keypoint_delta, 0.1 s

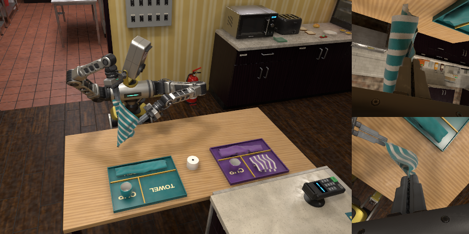R -284 802 1274, 17 97 -17, -37 -10 -92, 2. L -176 974 1290, -76 46 -46, 52 -1 -86, 2. Base. Camera 1178, 2 58 81, 100 -4 0

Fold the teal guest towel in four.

R500502492502500514504500504 L514480498507516507504516516
